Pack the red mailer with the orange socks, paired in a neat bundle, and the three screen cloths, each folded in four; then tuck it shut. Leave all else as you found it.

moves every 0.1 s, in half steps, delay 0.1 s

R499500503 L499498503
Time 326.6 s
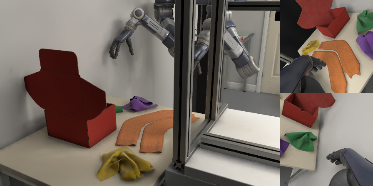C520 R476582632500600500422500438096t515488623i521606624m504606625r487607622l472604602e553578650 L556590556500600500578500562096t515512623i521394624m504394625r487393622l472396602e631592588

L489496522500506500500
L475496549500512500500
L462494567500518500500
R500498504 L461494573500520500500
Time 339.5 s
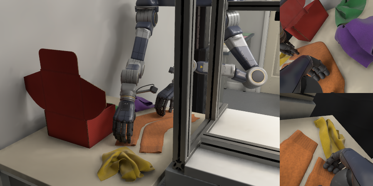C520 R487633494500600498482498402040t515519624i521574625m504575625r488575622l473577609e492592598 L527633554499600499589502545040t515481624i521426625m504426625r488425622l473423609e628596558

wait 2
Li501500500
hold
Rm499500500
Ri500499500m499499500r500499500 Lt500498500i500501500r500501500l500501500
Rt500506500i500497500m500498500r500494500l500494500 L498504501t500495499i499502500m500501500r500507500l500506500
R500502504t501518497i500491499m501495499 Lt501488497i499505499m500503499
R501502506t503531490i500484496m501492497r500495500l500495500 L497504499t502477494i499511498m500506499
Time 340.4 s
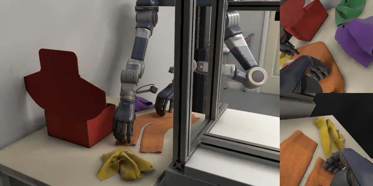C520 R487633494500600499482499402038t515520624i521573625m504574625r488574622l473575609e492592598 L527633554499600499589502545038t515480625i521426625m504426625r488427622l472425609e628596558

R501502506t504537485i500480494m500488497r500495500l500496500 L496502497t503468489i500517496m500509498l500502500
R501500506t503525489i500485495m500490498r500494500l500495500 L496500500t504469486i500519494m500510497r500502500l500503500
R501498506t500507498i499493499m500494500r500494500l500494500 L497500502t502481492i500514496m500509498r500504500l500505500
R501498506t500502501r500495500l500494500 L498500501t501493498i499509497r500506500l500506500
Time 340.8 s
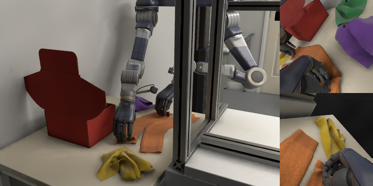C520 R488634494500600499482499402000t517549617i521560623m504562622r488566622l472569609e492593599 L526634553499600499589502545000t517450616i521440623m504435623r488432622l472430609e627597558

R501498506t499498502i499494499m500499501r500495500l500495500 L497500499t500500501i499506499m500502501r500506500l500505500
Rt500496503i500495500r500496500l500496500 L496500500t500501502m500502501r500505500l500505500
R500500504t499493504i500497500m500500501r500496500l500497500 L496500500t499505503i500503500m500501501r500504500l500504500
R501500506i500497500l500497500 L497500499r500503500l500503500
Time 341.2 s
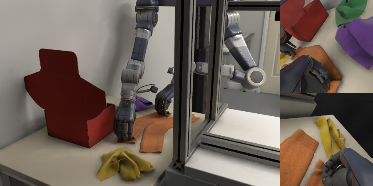C520 R488633495500600498482498402000t516546619i520560624m504560624r488560622l472562609e492593599 L525634553499600499589502545000t517450618i520442623m504440623r488439622l472437609e626597558

R500500509t500496502m500499501r500497500l500497500 L497500499t500505503i500501501r500503500l500502500
Rt501502499i500497499m500498500 L497500499t501497499i500504499m500502500l500502500
R501500506m500497500 L497500499t501494498i500506499
Rt501511496i500493498m500496499r500499500l500499500 L496500500t503482491i500512495m500506498r500501500l500502500
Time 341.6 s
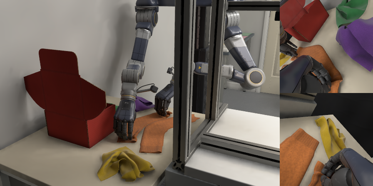C520 R488633496500600498482498402001t516542622i520557624m504559624r488556622l472558609e492594600 L524633553499600499589502545000t516454620i520443624m504441624r488442622l472440609e626597558

R501500506t502518492i500489496m500495498 Lt503483491m500506498r500501500
R501500506t504527485i499483493m500492497r500499500 L498500501t504477486i499516493m500508497r500502500l501502500
R501500506t504528484i499481492m500492497r500498500l500498500 L497500499t505478487i499517493
R501500506t505528483i499480491m500492497 L496500500t505478487i499518492m501506498r500502500
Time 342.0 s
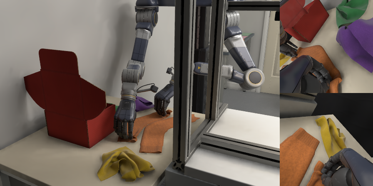C520 R488633497500600498482498402000t516546621i521557624m504555623r488555622l472557609e493595601 L524633552499600499589502545000t515449618i521444624m504446623r488444622l472442609e625598558

Rt505528483i499478491r500498500l501498500 L496500500t505478487i498519492m501506498r500502500l500502500
R500500504t505527483m501491496r500498500l501498500 Li496518492r500502500
Rt505527483 Lt499516509i496496503m500499503r500504500l500504500
Rt505528483i497480490m501490496r500498500l500498500 Lt499517510i497495504m500500503r500505500l500505500
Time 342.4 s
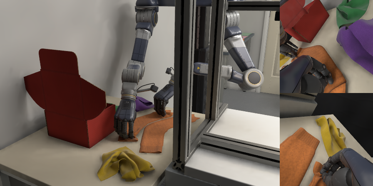C520 R488633498500600498482498402000t515548620i523555625m503555624r488553622l473555609e493595602 L523634552499600499589502545000t516439614i524453621m504448622r488446622l473444609e624598558

Lt500516509m500501502r500505500l500505500
Ri497479490r500498500 Lt501513507i499502501m500504501r500504500l500504500
Ri499480491m501491496l500499500 Li499503500m500505500
Rl500499500 Li499505499
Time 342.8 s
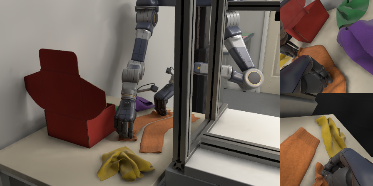C520 R488634498500600499482499402000t514554618i521553624m503552624r488551622l473553609e493595602 L523633552498600499589502545000t514441618i522448625m503449625r488452622l472450609e624598558

Rt506522486r500499500l500499500
Ri497481490l500499500 Lt502510505
Rt506523485r500499500l500499500 L501500502500500500500t503501500i498509496m502506497
Rm502491495 Lt505487492i497518492m502510495
Lt507476482i496524487m502514492
Lt506477483
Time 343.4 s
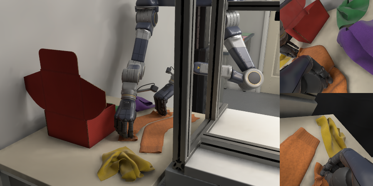C520 R488633498500600499482499402000t514555618i522552624m503552624r488549622l472551609e493595602 L523633552498600499589502545000t514442619i522449625m504451626r488453622l472451609e624598558

Lt506478484i496522488
Li497520490
hold
hold
Li497521489
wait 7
R501492502 L501492502
R501486502 L501486502
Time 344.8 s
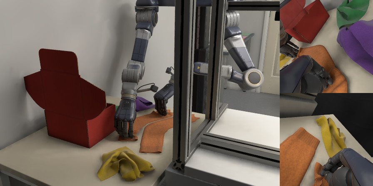C520 R488633498500600499482499402000t514555618i522552624m504552624r488549622l472551609e493595602 L523633552498600499589502545000t514441617i522451625m504452626r488453622l472451609e624598558

R498482501 L499484503
R498482501 L499484503
R501482502 L501484502
R501484502 L501484502t503498499i498509496m501505497r500498500l500499500
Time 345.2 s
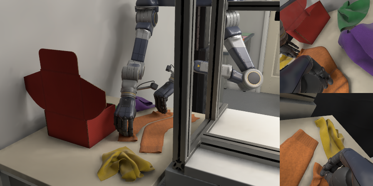C520 R488631498500600499482499402000t514555618i522552624m504553624r488549622l472551609e492595601 L523630552498600499589502545000t514441617i522451625m504452626r488453622l472451609e623598558

R501488502 Lt502502502i499506496m500502497r500496500l500496500
Lt501504503i500505496m500501497
Lt501503503m500502498
Rt505516490i497484492m500492496r500502500l500502500 Lt500507504i500503498m500501499
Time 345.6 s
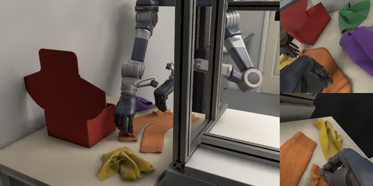C520 R488628498500600499482499402000t514555618i522552624m504553624r488549622l472551609e492594601 L523628552498600499589502545000t514441618i523451624m503450625r488450622l472448609e623598558

Rt503511492i499487495m500494497 Lt499512506i500501500m501500500
Rt501499498i499496499m500503500r499509501l498508501 L505498504t498521507i501494502m500493501r499492501l499493501
Rt498472506i499519504m499517502r499517501l498518502 L507498505t498534507i501479503m498478502r499481501l498483502
Rt498458508i500532505m499531503r500527501l501524501 Lt497546506i500468501m498469501r500471500l500476501
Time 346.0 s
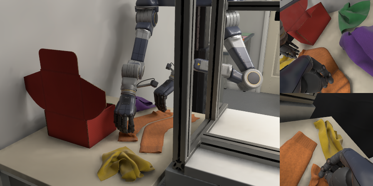C520 R488628498500600499482499402000t516557616i525547623m504551623r488552622l472554610e492594601 L523628552498600499589502545000t515442620i524450624m503449625r488447622l472446610e623598558

Rt499459507i501530504m500527502r501519499l501521500 L502500503t498542505i500470501m500474501r501480499l500479500
Rt500472502i500521501m501516500l501511499 Lt500522499i499484499m502486499l501488499
Ri498509499m501505499r500508499l501508498 Li499495499r500494499l501492498
Lt501504499i498499500r500496500
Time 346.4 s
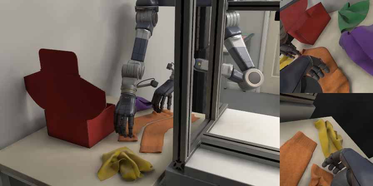C520 R488628498500600499482499402049t514516623i524579628m504581626r488577622l472580611e492594601 L524628552498600499589502545052t512486626i524418625m503419626r488421622l471420611e624598558

Ri498501499 Lt501501499
Rt501500501i499500499
Ri499499499 Lt501500500
Rt501501501 Lt501500500m500501500
Li499501500
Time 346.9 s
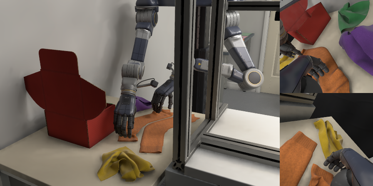C520 R488628498500600499482499402056t515511624i521582626m504583625r488583622l473584609e492594601 L524628552498600499589502545057t514489624i522417625m504417626r488417622l472416609e624598558

Lt501499500
hold
R501504511 L497504504
R504508519498500501500 L496510505
R507510524 L493514504
R508510523497500499500 L493512504499498503500
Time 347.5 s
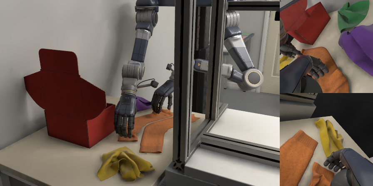C520 R489629500499600498482498402056t515511624i521582626m504583625r488583622l473585609e493596603 L523629553498600499589502545056t514489624i521418625m504418626r488417622l472416609e624598558

R503510514 L496510505
R500508504 L499510503500500500500
R499508503 L498510501
R501508502 L498508501
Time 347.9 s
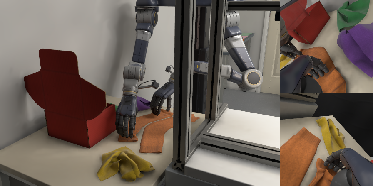C520 R489632502500600497482497402056t515511624i521582626m504583625r488583622l473584609e493598606 L522632553498600499589503545056t514489624i521418625m504418626r488417622l472416609e624598559

R499508503 L501508502
R501508502 L501508502
Lt501500500
Rt500502500i500498500m500497500r500497500l500498500 L501506502t501498500i500502500m500502500r500502500l500502500
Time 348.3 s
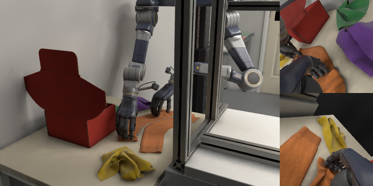C520 R489633502500600497482497402056t515511624i521582626m504583625r488583622l473584609e494598606 L522633553497600499589503545056t514489624i521418625m504418626r488417622l472416609e624598559

R500506504t501505500m500499500r500494500l500494500 L500506500t501496500r500506500l500506500
Rt501509500i499495500m500498500 L497506499t501491500i500505500m500503500r500506500
R499506507t501513499i499494499m500497499r500496500l500496500 Lt501487499i500506500m500504499r500505500l500504500
R499506507498500501500t501512499i500494499m500496499r500497500l500497500 L496506497498500501500t501487499i500506500r500503500l500503500
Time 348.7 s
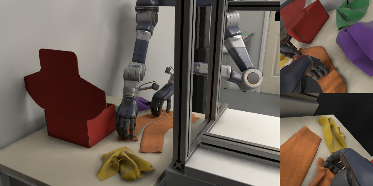C520 R490633503500600497483497402052t515514624i521580626m504581625r488578622l473579609e494598606 L522633553498600499589502545052t514487624i521420625m504420626r488422622l472421609e623599559

R499506507t501510499i500495499m500495500r500496500l500496500 L495506498t501489498i500506499m501505499r500504500l500504500
R501504506t500508499i500495500m500496500r500495500l500496500 L495506498t501492499i499506499m500505500r500505500l500505500
R502504508t500507499i500495500m500496500r500495500l500496500 L495504498t501494499i500505499m500505500r500505500l500505500
R502504508t500506500i500496500m500496500r500496500l500496500 Lt501496500i500505500m500504500r500504500
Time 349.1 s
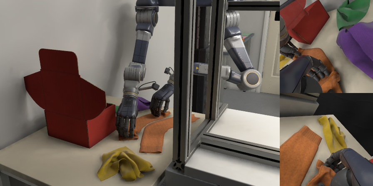C520 R490633504499600497483497402034t516525623i521572625m504576625r488574622l472575609e494599608 L521633552497600498589503545032t515473623i521427625m504425625r488427622l472425609e623599559

R502504508498500501500t500505500i500496500m500496500r500496500l500496500 L497504499499500503500t500496500i500504500m500504500r500504500l501503500
R502504508t500505500i500496500m500496500r500496500l500496500 L497504499i500504500m500504500l501503500
R501504506t500505499i500496500m500496500r500496500l500496500 L497504499t500496500i500504500m500504500r500503500l500504500
R499504507t501505499i500496499m500496500r500496500l500496500 L496504500t500496500i500504500m500504500r500503500l500504500
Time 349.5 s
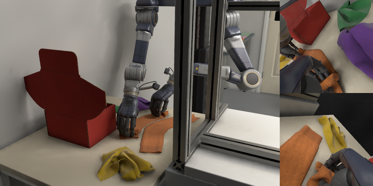C520 R490633505499600496483496402023t515531623i521567625m504571625r488568622l472570609e494600609 L520633552496600498589505545022t515469622i521432625m504430625r488432622l473430609e622599559

R499504507497500499500t500505499i500496499m500496500r500496500l500496500 L496504500i500504499r500504500l500504500
R502502508t500504499 L496504500498500501500t501496499i500504499m500504499r500504500l500503500
R502502508t500504500i500498500m500497500r500498500l500498500 L497504499i500504499r500503500l500503500
R501502506498500501500t500503500i500498500r500498500l500498500 L497504499m500502500r500502500
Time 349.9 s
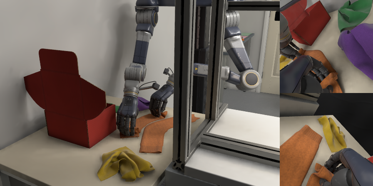C520 R490633506499600495482495402014t516536622i521563624m504566625r488563622l472565609e495601611 L519633551495600497589505545014t515465622i521436624m504434624r488436622l472435609e622599559

R501502506i500498500m500498500r500498500l500498500 L497502499499500503500t500498500m500502500
R502502508498500501500t500503500i500497500m500498500r500497500l500497500 L497502499i500502500r500501500l500501500
R502502508496500500500m500497500 L497502499499500503500t500498500i500502500r500502500l500501500
R502502508t500502500i500497500r500497500l500498500 L496502500t500498500i500502500m500501500l500502500
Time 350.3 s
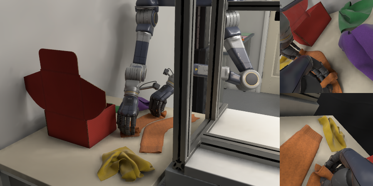C520 R490634507499600493482493402008t516539622i521560624m504564625r488561622l472563609e495602612 L518634551494600497589507545009t516462622i521438624m504437624r488438622l472437609e622599560

Rt500502499i500497499m500497499l500498500 L498502501498500501500i500502500r500502500
Rt500503499i500497499r500497500l500497500 Lt500498500i500502500m500502501l500502500
Ri500497499 Li500503500r500502500
Rm500498500 Lt500498499m500502500l500502500
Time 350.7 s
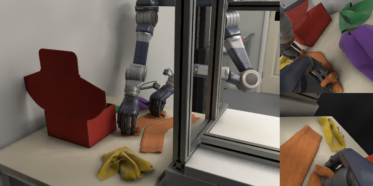C520 R490634508499600492482492402004t516541622i521558624m504561624r488558622l472560609e495602614 L518634551493600496589508545007t516461622i521440624m504438624r488441622l472439609e622600560

Lt500497499i500503499m500502499r500502500
Li500503499l500502500
Lm500502500
Ri500497500
Rr500499500
Rt500503499l501499500 Lr500501500
Ri500496499m500499500 Lt501497500
Li500503500
Rt500504499m500498500 Lm500501500
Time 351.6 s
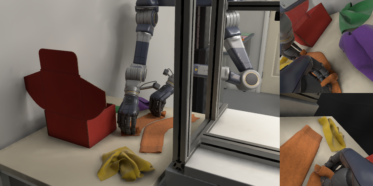C520 R490634508499600492482492402002t516541622i521557625m504559624r488556622l473558609e495602614 L517633551493600496589508545003t515459622i521441624m504441624r488444622l472442609e622600560

Rr500499500 Lt501496499i499504499m500502500r500501500l500501500
Rl500499500 Li499505499m500503500r500502500l500502500
hold
Lt501495499
Ri499496499 Lt501496499r500501500l501501500
Lt500497500r500501500
Lt500499500i500503499r500502500l500502500
Rr500499500 Lt500501501i500502500
hold
Rt500503500i500497499 Lt500502501m500501500
Rt500502500 Lr500501499l500501500
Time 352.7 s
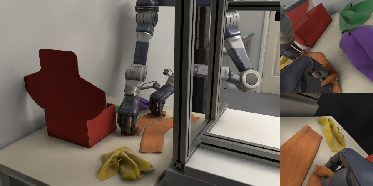C520 R491633508499600492483492402002t516541622i521557625m504558625r488554622l473557609e495602614 L517633551492600496589508545003t515460623i521442626m504443625r488447622l472446609e622600560

Rl500499500
Rt500501500
Rt500499500i500498499
Rt500498501i500499500
R499502503t500497501m500500501r500499500 L501504502t500502501
R499496503 L501498502
R499490503i500499500 L501492502m500501500r500501500
R501484502l500499500 L501488502
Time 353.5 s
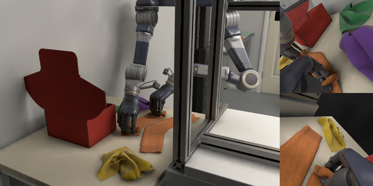C520 R490633508499600492483492402004t515539623i521557625m504558625r488553622l473556609e495602614 L517633551493600496589508545004t515462624i521442626m504443625r488448621l472446609e622600560

R501482502498500501500 L501484502m500501500l500501500
R501482502r500499500 L501482502m500501500
R501482502 L503482501
R505476497t500499501 L507478501m500501500r500501500
